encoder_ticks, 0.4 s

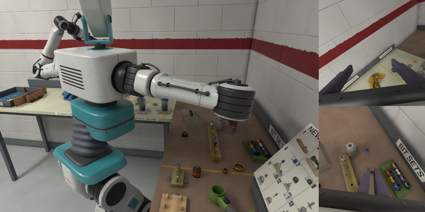R joints 69 89 -81 118 -115 51 37, 482 -418 120, 55 2 -83, 2 -100 -1, 12. L joints -28 72 94 131 -96 95 11, 359 482 467, 88 15 -45, 4 -97 -24, 128. Torso joints 329. Base. Camera -379 -713 564, 69 62 -38, 66 -75 -2
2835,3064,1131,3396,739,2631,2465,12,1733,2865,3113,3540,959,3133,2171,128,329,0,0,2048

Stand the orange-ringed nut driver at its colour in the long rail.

2887,3009,1097,3161,877,2595,2259,0,1734,2867,3113,3538,959,3135,2171,128,328,0,0,2048
